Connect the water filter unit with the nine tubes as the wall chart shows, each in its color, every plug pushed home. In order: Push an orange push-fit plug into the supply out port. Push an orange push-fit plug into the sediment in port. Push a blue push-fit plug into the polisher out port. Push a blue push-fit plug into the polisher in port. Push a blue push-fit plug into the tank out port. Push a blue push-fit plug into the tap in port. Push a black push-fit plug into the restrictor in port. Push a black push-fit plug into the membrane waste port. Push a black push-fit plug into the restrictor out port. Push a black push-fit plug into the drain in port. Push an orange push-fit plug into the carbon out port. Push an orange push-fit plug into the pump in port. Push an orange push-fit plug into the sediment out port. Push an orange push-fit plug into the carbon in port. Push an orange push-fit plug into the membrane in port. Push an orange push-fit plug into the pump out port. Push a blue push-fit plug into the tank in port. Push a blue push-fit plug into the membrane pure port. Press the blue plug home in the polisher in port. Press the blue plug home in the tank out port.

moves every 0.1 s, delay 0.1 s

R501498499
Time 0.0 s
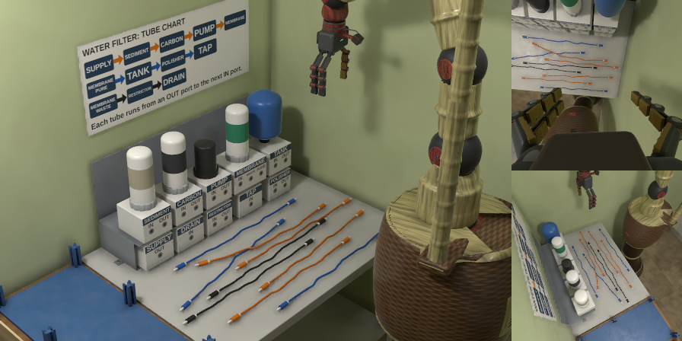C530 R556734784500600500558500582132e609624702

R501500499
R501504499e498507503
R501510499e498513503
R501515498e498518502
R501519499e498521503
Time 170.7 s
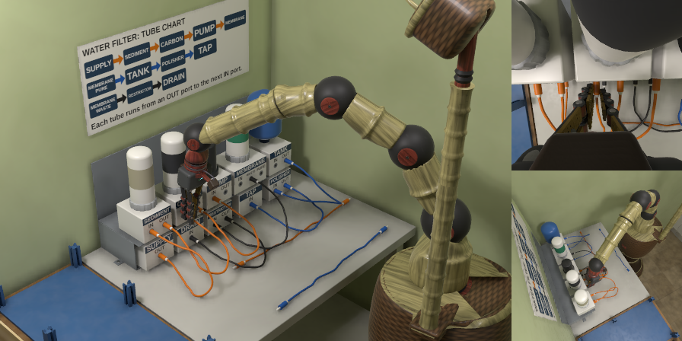C530 R453817739487598512568500573012e552706701

R486495515
R493496508503500503500
R498497503501501502500
R502497499500501501500
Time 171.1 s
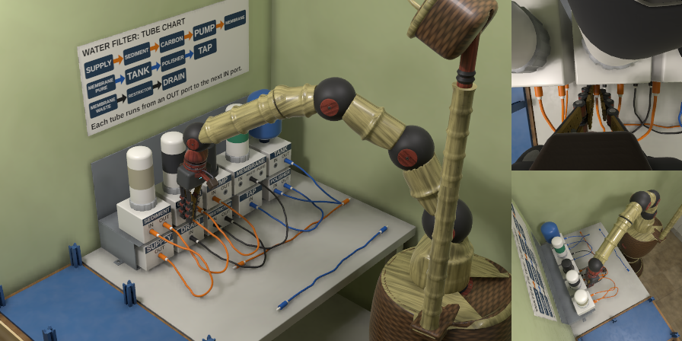C530 R452817740487598512568500573012e551706702

R505498497500500500500
R506498497
hold
hold
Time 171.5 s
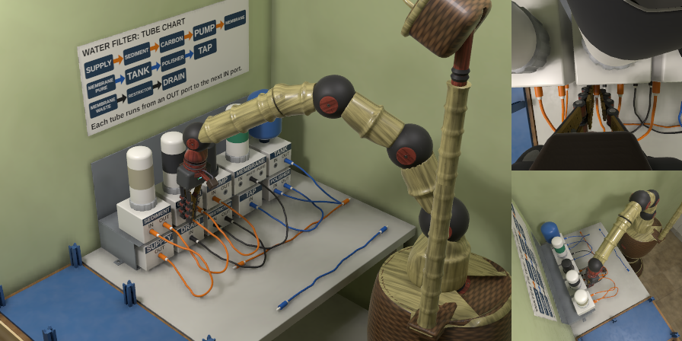C530 R452817740487598512568500573012e553704701

R506498497499501499510
R506498497499501499508
hold
R505498498500500500500
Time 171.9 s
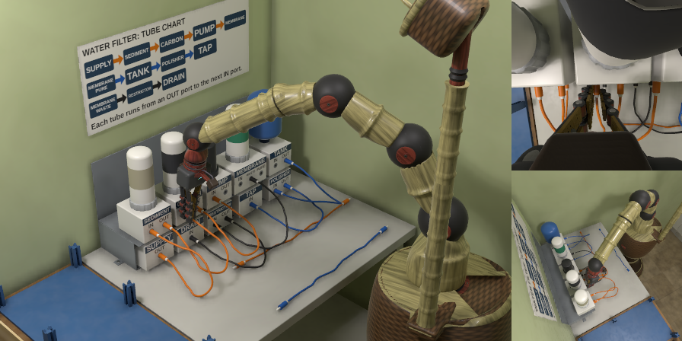C530 R452817739487598512568501573014e553704701

hold
hold
R503494499
R508484495
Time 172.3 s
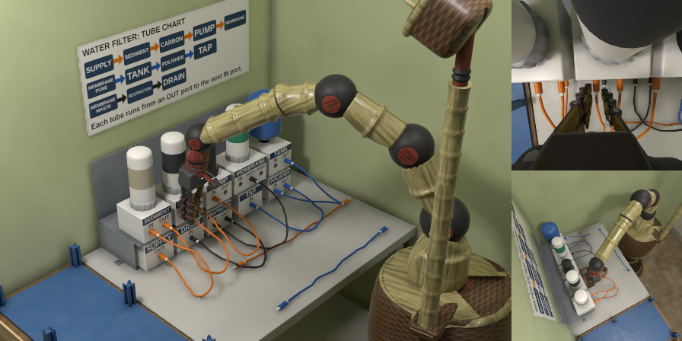C530 R453817739487598512568500573020e553704701

R517475495500503500500
R529471500500508500500
R540476511500514500500
R548486524500520500500
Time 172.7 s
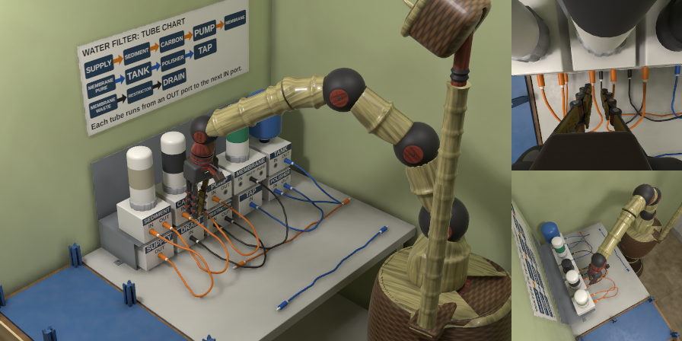C530 R459809737488598512572500569020e560697698

R552495532499524499500
R554498534499525499500
R554497533500525499500
R554497532501525499500
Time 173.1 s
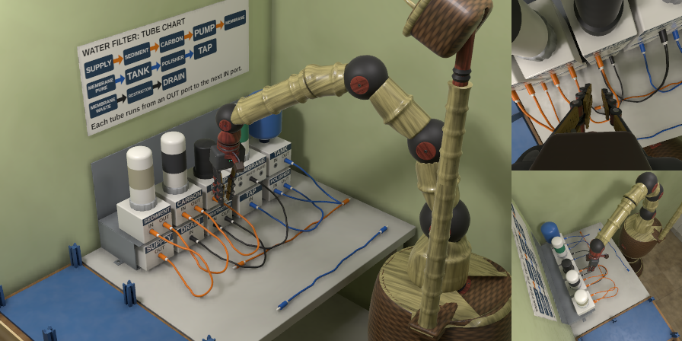C530 R480806749492599515590501543020e573690700

R554497532500525499500
R554498533500525499500
R554498534500525499500
R555498534500525499500
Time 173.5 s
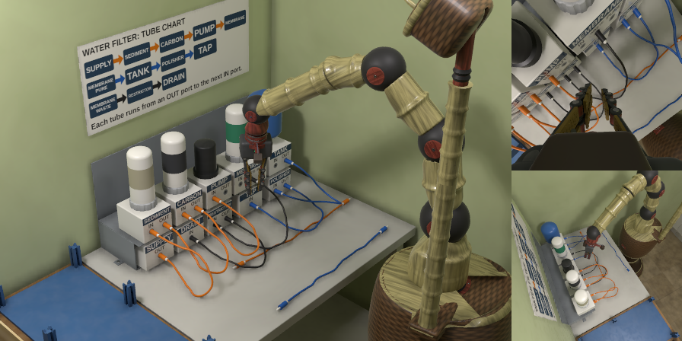C530 R502805763497599517600501508020e583686703

R555498534500525499500
R554498533501525499500
R554498533501524499500
R554499534500522499500
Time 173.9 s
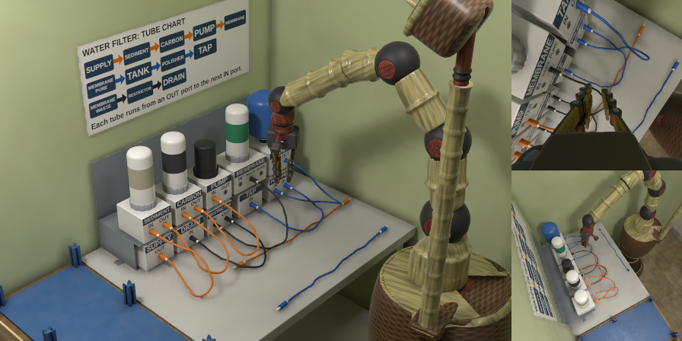C530 R525805777504599516596501472020e592684706

R553500535500519499500
R552502535500516499500
R551503535501513499500
R551505536501511499500
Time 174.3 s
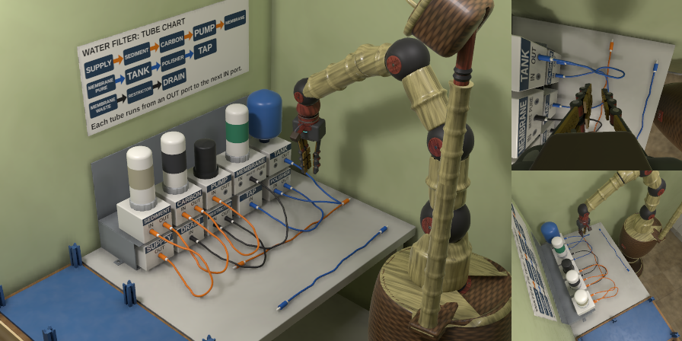C530 R547806792508599513584500446020e598684711

R550507536501508499500
R548512535500506499500
R541520530501505499500
R532531523501504499500
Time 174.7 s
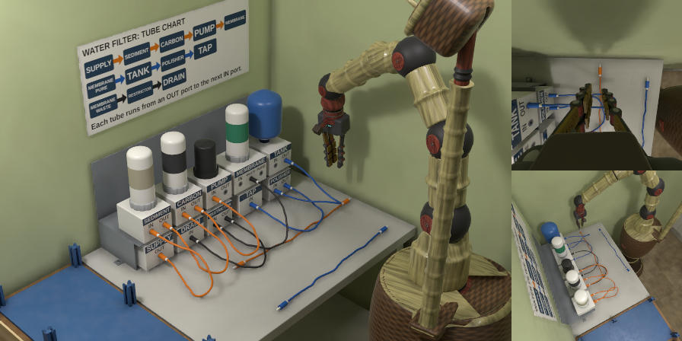C530 R568809807510599512576500435020e603686719

R521538515
R511541508
R505537504
R502529501
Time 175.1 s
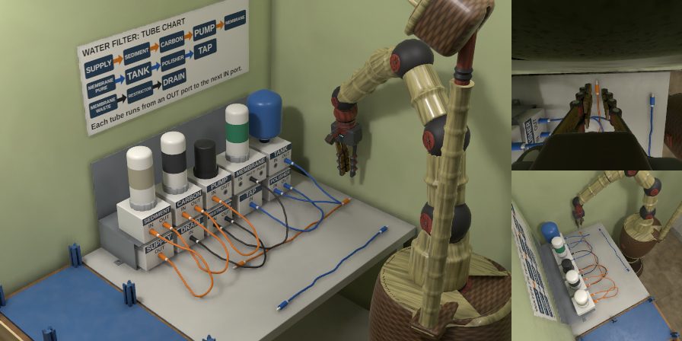C530 R578825814511599512574500432020e603692729

R501517500
R501506499
R500500499
hold
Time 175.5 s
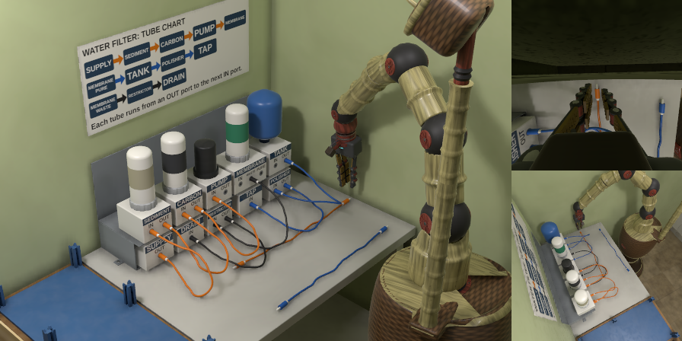C530 R578834815511599512574500433020e602696733

hold
hold
hold
R500497497
hold
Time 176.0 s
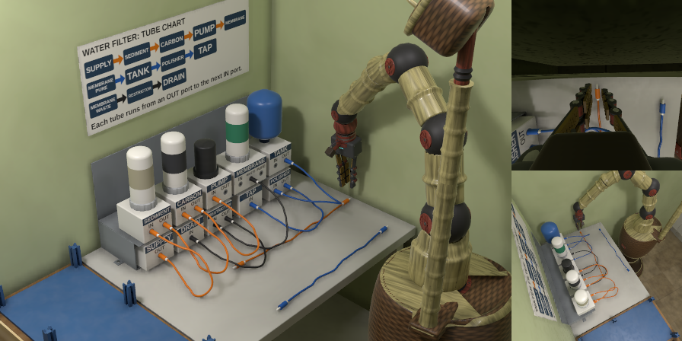C530 R578834815511599512574500433020e602696733

hold
hold
R496507495
R493515490
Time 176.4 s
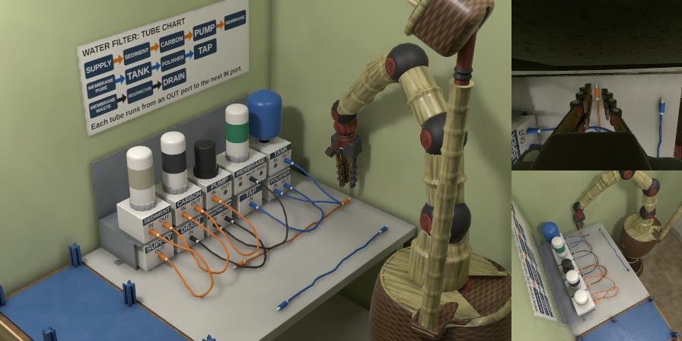C530 R578834815511599513574500433020e602696733

R491523487500499500500
R491525487
R494523491
R498517496
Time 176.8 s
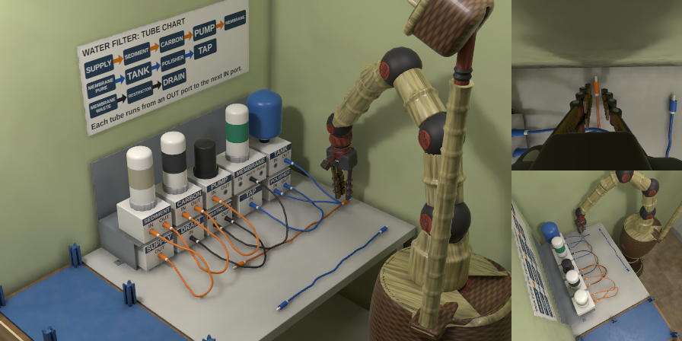C530 R574844810511599512575500433020e598699735

R500513498
R501509498
R500503499
hold
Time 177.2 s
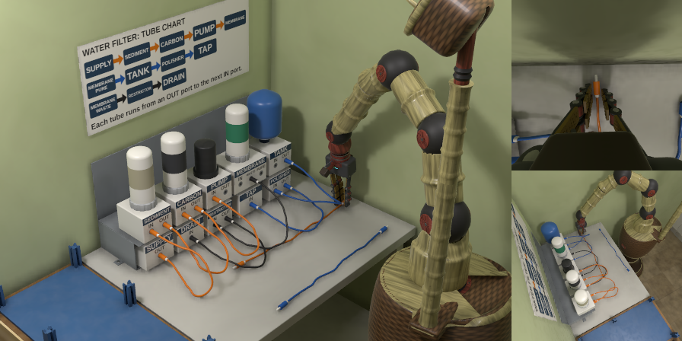C530 R574849810511599513575500433020e597703737

hold
R500502498500500499480
hold
R501502498
